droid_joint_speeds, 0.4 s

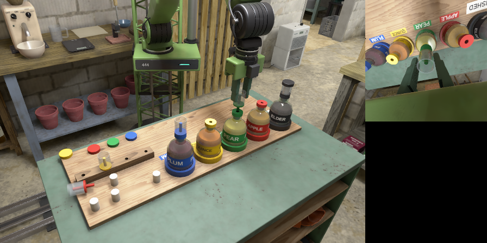R joints -19 35 98 0 46 -10, 816 265 193, 0 0 -100, -49 87 0, 34. Torso joints 649. Base. Camera 1564 29 638, -82 6 -58, 6 100 2

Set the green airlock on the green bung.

[0.00, 0.02, 0.02, 0.00, -0.04, 0.00, 1.00, 0.000, 0.000, 0.000, 0.000]
